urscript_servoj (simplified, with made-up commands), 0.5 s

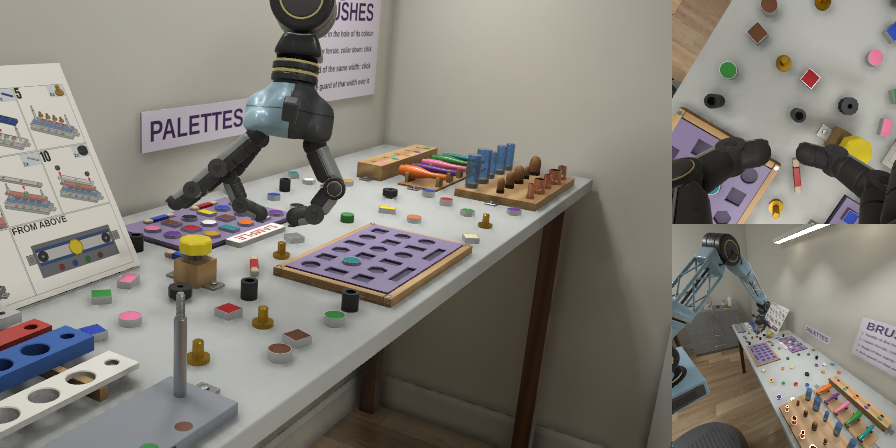R joints -10 40 9 96 11 39 -3, 741 265 92, 2 24 -97, 98 19 7, 23, tips 0 -25 158, 30 124 158, 0 22 160, -30 124 158. Torso joints 450. Camera 489 1177 375, 18 -94 -29, -98 -21 6
servoj([-0.1691, 0.6994, 0.1618, 1.6799, 0.1945, 0.6858, -0.0582])
rq_move(216)
set_thumb([0.000, -0.025, 0.158])
set_index([0.030, 0.124, 0.158])
set_middle([0.000, 0.022, 0.160])
set_ring([-0.030, 0.124, 0.158])
set_torso([0.450])

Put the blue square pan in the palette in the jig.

servoj([-0.3362, 0.8049, 0.0589, 1.4982, 0.2819, 0.6243, 0.3184])
rq_move(215)
set_thumb([0.000, -0.024, 0.157])
set_index([0.030, 0.126, 0.156])
set_middle([0.000, 0.021, 0.160])
set_ring([-0.030, 0.126, 0.156])
